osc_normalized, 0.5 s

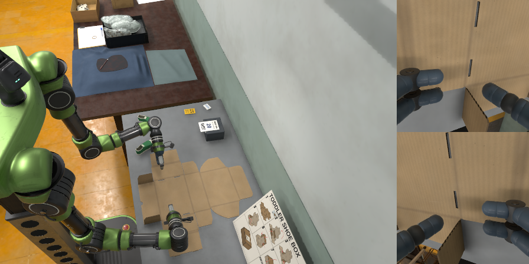R 439 -151 65, -1 42 -91, -1 -91 -42, 40, tips 0 -29 129, 12 28 131, -12 28 130. L 441 162 66, -1 -42 -91, 0 -91 42, 40, tips 0 29 129, 12 -28 131, -12 -28 131. Base. Camera 375 -738 1444, 18 61 -77, 97 -25 3

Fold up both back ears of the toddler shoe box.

[0.680, -0.112, -0.184, -0.330, 0.000, 0.010, 0.37, 0.000, 0.000, 0.000, 0.000, 0.000, 0.000, 0.000, 0.000, 0.000, 0.683, 0.102, -0.184, 0.324, -0.005, -0.004, 0.36, 0.000, 0.000, 0.000, 0.000, 0.000, 0.000, 0.000, 0.000, 0.000, 0.000, 0.000, 0.000]
